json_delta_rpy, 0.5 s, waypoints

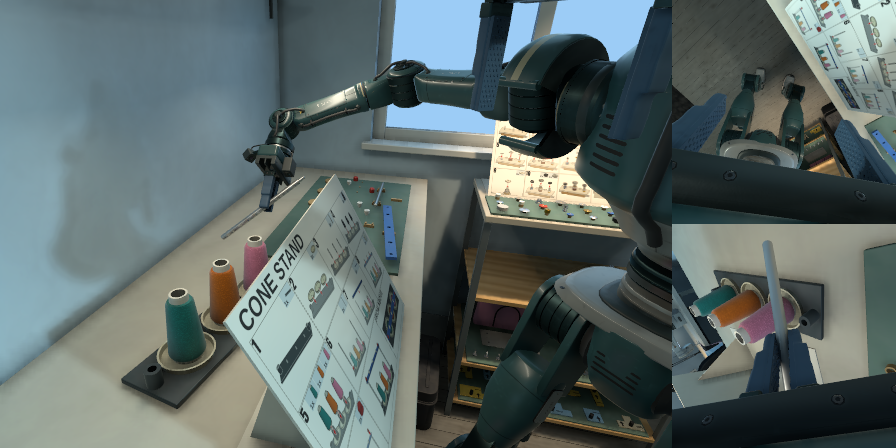R 396 -584 968, 43 54 -72, -51 -51 -69, 11. L 352 -9 1257, 0 0 -100, 0 -100 0, 110. Base. Camera 635 187 1295, -43 -80 -42, -89 46 3

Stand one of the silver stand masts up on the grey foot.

{"right": {"position": {"x": 111.6, "y": 40.4, "z": 14.4}, "rotation": {"roll": 10.2, "pitch": 19.0, "yaw": -21.1}, "grip": 0.00}, "left": {"position": {"x": 0.0, "y": 0.0, "z": -0.1}}, "base": {"forward": 0.1, "left": 0.2, "turn_left": 0.0}}
